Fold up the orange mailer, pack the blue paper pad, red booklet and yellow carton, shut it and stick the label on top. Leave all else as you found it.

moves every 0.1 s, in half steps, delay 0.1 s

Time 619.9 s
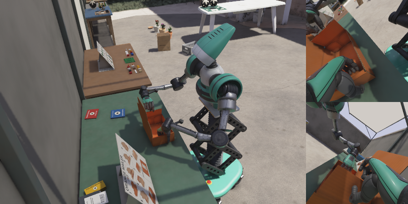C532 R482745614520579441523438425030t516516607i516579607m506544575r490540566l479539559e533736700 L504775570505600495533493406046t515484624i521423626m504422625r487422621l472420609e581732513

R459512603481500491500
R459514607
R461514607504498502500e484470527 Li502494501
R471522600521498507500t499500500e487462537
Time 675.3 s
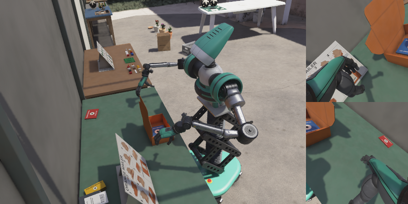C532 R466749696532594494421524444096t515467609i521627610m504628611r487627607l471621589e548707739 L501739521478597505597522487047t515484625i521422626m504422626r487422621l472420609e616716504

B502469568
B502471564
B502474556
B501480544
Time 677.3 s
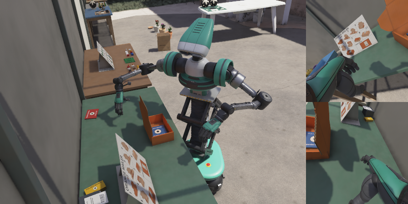C532 R429750641530594515472524407096t515467609i521627610m504628611r487627607l471621589e467707725 L563739524480597491584522549047t515484625i521422626m504422626r487422621l472420609e665716582

R498500506 B484481553
B481477562
B480475567
B481476566
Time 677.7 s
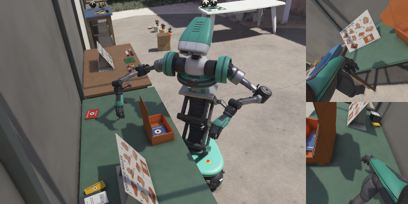C532 R431749629527594519486524404096t515467609i521627610m504628611r487627607l471621589e456707718 L581739534481597488576522561047t515484625i521422626m504422626r487422621l472420609e673716605

B483478561
B486483550
B490488536
B494494519
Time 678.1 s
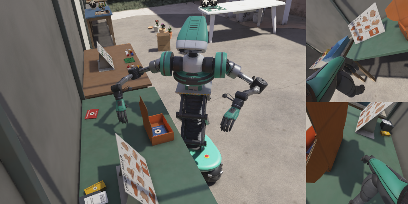C532 R435750615523594524504524403096t515467609i521627610m504628611r487627607l471621589e444707707 L600739548484597484564522574047t515484625i521422626m504422626r487422621l472420609e678716635

hold
hold
hold
hold
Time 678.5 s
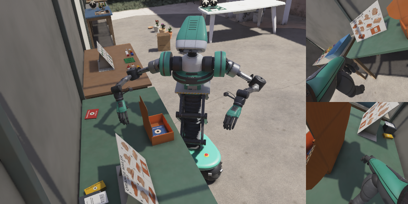C532 R436750612522594525507524403096t515467609i521627610m504628611r487627607l471621589e442707705 L604739551484597484561522576047t515484625i521422626m504422626r487422621l472420609e678716641

hold
R456500529500520504500t500503503i500497503m500496503r500498502l501496504
R414502556503542508500t500509507i500491507m500490507r500492507l501491509
R397504569503550508500t500512508i500488509m500487509r500489509l501488510
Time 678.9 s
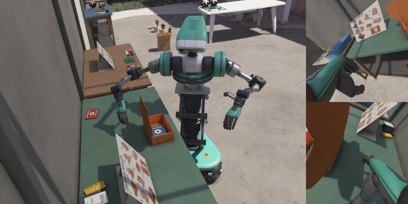C532 R433749614522595523501524403096t515467610i521626610m504627612r487627607l471620590e444709706 L604739551484597484561522576047t515484625i521422626m504422626r487422621l472420609e678716641

R395504570503550510500t500510506i500487509m500488508r500488509l500489509
R394504568505552510500i500488508m500488508r500488508l500496503
R394504568505552510500t500503502i500494504m500495503r500490506l500496503
R394504568505550510500t500503502i500494503m500495503r500494503e507498518
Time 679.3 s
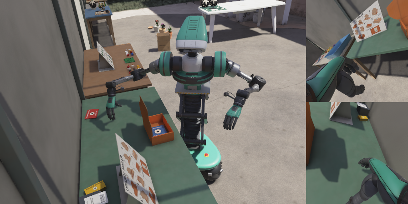C532 R411750628524596516464524410096t515479618i521612621m504612622r487614618l472607601e449714714 L603739551484597484561522576047t515484625i521422626m504422626r487422621l472420609e678716641

R394502568503550510500t500506503m500497501r500497502e501492512
R394502568503550512500t500503501m500499500
R396504565505550512500t500503501i500495502m500497501
R396504565505550510500t500503502i500499500m500499501r500499500
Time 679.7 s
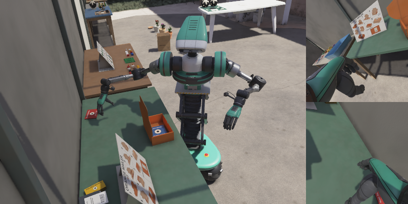C532 R388751643522597509432522430096t515485621i521606624m504607625r487608622l472604602e450714716 L603739551484597484561522576047t515484625i521422626m504422626r487422621l472420609e678716640

R394502566503550512500t500503501i500498501m500499500
R394502566503550512500t500500501i500502499m501500500
R396504565503550510500t500501501e476468478
R400510561503550510500t500501501
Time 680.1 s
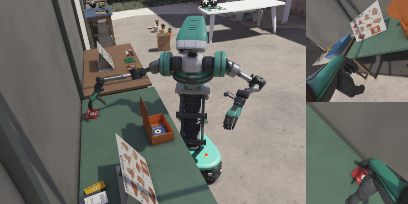C532 R365752657518598504410518461096t515487622i521604625m504606625r487607622l472604602e447711713 L603739551484597484561522576047t515484625i521422626m504422626r487422621l472420609e678716640

R408522555505546512500t500502501
R437550539505530510500m499500500
R469570518502514506500
R490554507
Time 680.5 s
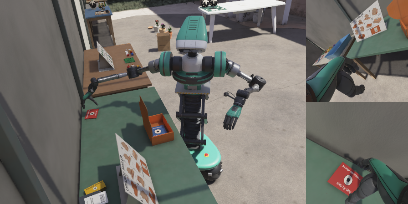C532 R347758668513599501401513490096t515488623i521606624m505606625r487607622l472604602e442705706 L604739551484597484561522576047t515484625i521422626m504422626r487422621l472420609e678716641

R496520500500502502500
hold
R500496500
hold
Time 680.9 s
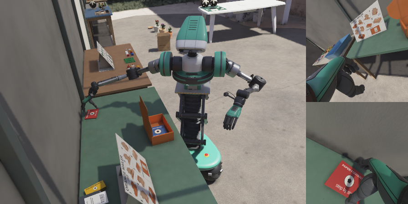C532 R345765669512599501401512493096t515488623i521605624m504606625r487607622l472604602e442706703 L603739551484597484561522576047t515484625i521422626m504422626r487422621l472420609e678716640

hold
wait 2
R500500498
hold
hold
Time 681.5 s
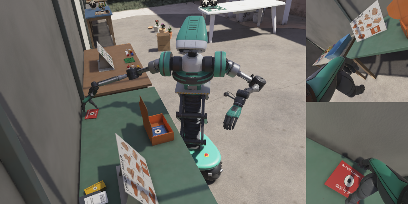C532 R346765669512599501401512493096t515488623i521605624m504606625r487607622l472604602e442706703 L603739551484597484561522576047t515484625i521422626m504422626r487422621l472420609e678716640

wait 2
Ri501500500m501500500r500492501l500499501
Ri502500500r500462496l501480507
Rm502500500r502437470l505448498
Ri502500500m502500500r503446450l507437471
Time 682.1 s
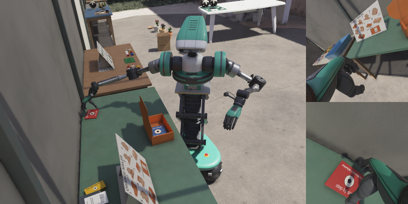C532 R345765668512599501401512493096t515488623i522605624m505606625r487582622l473593607e442706703 L603739551484597484561522576047t515484625i521422626m504422626r487422621l472420609e678716640

Rr502472454l505457452
Rr501494475l502485462
Ri500500501l500500484
Rl501500497
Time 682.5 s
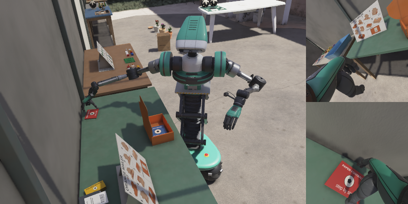C532 R345765668512599501401512493096t515488623i524605624m506606625r490539571l478538564e442706703 L603739551484597484561522576047t515484625i521422626m504422626r487422621l472420609e678716640

R498512498r500500498l501500498
R494530498r500500498
R494538498i500502499r500500498
R496534498r500500498l500500499
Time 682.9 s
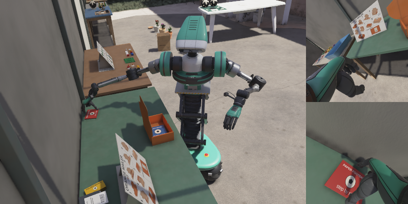C532 R345769668512599501401512493096t515488623i523603625m506606625r490539569l479538561e441706701 L604739551484597484561522576047t515484625i521422626m504422626r487422621l472420609e678716640

R498526498
R500522500
R500516500r500501499l500501499
hold
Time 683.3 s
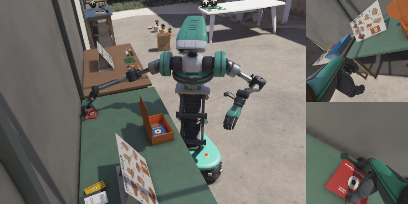C532 R344774668511599501401511493096t515488623i523602626m506605625r490539567l479538561e441708698 L604739551484597484561522576047t515484625i521422626m504422626r487422621l472420609e678716640

Rr500501499
Rm501502501
hold
R504508504
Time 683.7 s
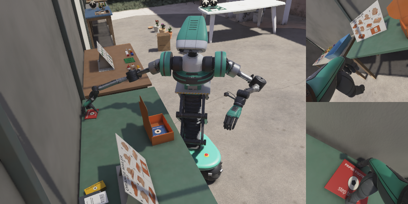C532 R344774668510599501401510493096t515488623i523602626m506604625r490540566l479539560e441708697 L604739551484597484561522576047t515484625i521422626m504422626r487422621l472420609e678716640

R506502506m501504501
R510500503500502496500
R516502503500502498500m500503500e508498532
R516504505498500504500e509500539
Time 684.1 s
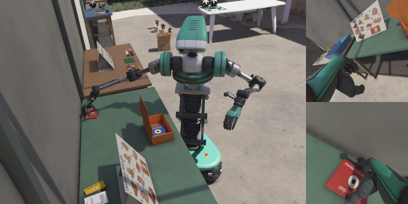C532 R345774668511599501401511494096t515488623i523602625m507608626r490540566l479539560e442708700 L604739551484597484561522576047t515484625i521422626m504422626r487422621l472420609e678716640

R512508505499500510500
R508510503499500514500i501505499m499498500
R506512502499500514500i501505498m499497500
R504510502499500512500
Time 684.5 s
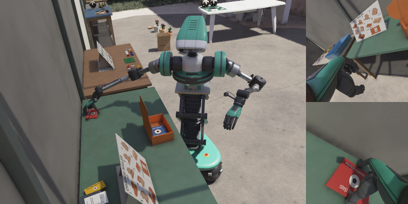C532 R347775668502600500400502493096t515488623i524605625m507609625r490540566l479539560e444710708 L604739551484597484561522576047t515484625i521422626m504422626r487422621l472420609e678716641

Ri500501500m499496500
hold
Ri500499501
Rm500498501
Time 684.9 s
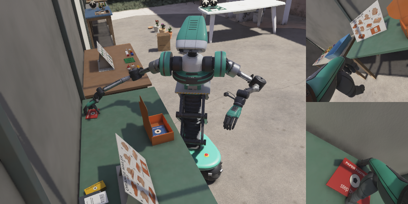C532 R347776669498600500400498493096t515488623i524607624m506607625r490540566l479539560e446711710 L604739551484597484561522576047t515484625i521422626m504422626r487422621l472420609e678716641

Rt500505501i500494501m500493500
Ri500494501m500494500
Rt500504501i500497500
Ri500502499m501494500
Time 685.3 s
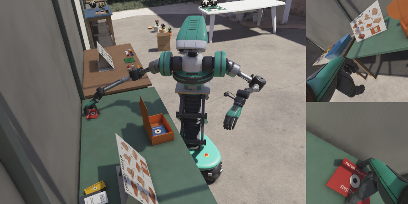C532 R347776669498600500400498493096t515488623i524601626m506602625r490540566l479539560e446711710 L604739551484597484561522576047t515484625i521422626m504422626r487422621l472420609e678716641

Rm501494500
Rm500498500
Rt500512503i500499500m500497501r500500499l500500499
Rt500519504i500496501m500493501r500500497l500500497
Rt501524504i499493502m500490501l501500497
Rr500500497
Rr500500497l501501498
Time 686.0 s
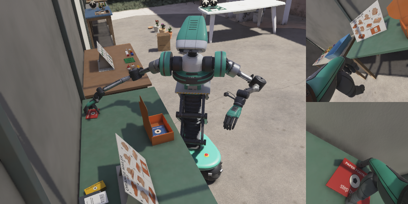C532 R347776669498600500400498493096t515490623i524601626m506600625r490540564l479539557e446711710 L604739551484597484561522576047t515484625i521422626m504422626r487422621l472420609e678716641

Ri500493502l501500498
Rm500489501r500500497l500500498
Rr500500497l500500498
hold
Rr500501497l500501498
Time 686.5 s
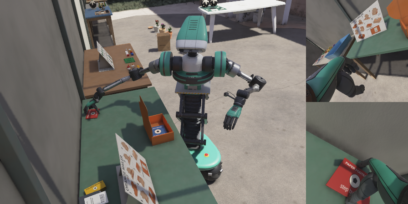C532 R347776669498600500400498493096t515490624i524601626m506600625r490540559l479540554e446711710 L604739551484597484561522576047t515484625i521422626m504422626r487422621l472420609e678716641

hold
R500500500
R500492500r500501499l500501499
R498482500
R500474500
